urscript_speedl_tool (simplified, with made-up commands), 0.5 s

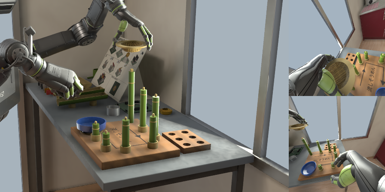R -228 336 1232, 1 77 64, 100 0 -1, 34, tips 15 22 125, 24 71 126, 6 71 126, -10 40 66, -21 39 59. L -40 247 1575, -2 99 -13, -97 1 22, 96, tips 16 19 119, 21 -113 121, 4 -108 124, -12 -105 121, -28 -102 103. Base. Camera 582, 1 27 96, 100 -2 0

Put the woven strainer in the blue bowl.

right: speedl(in_tool([0.001, 0.000, 0.000, 0.00, 0.00, 0.00]), a=5)
right: rq_move(165)
right: set_thumb([0.000, 0.000, 0.000])
right: set_index([0.000, 0.000, 0.000])
right: set_middle([0.000, 0.000, 0.000])
right: set_ring([0.000, 0.000, 0.000])
right: set_little([0.000, 0.000, 0.000])
left: speedl(in_tool([0.077, 0.107, 0.180, -0.01, 0.01, 0.11]), a=5)
left: rq_move(0)
left: set_thumb([0.000, 0.000, 0.000])
left: set_index([0.000, 0.000, 0.000])
left: set_middle([0.000, 0.000, 0.000])
left: set_ring([0.000, 0.000, 0.000])
left: set_little([0.000, 0.000, 0.000])
set_base([0.000, 0.000, 0.000])
